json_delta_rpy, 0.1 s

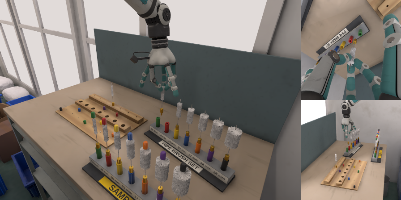R 699 28 235, 2 -18 -98, 100 8 0, 7, tips 0 -11 146, 95 -31 142, 7 10 146, -7 9 146, -95 -31 142. Base. Camera 288 -454 517, 52 71 -47, 81 -58 2

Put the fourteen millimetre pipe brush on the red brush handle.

{"arm": {"position": {"x": 1.4, "y": -7.3, "z": -1.9}, "index": {"index_x": -1.5, "index_y": 0.4, "index_z": 0.7}, "ring": {"ring_x": -1.2, "ring_y": 0.2, "ring_z": 1.0}, "little": {"little_x": -1.1, "little_y": -0.4, "little_z": -0.7}}}
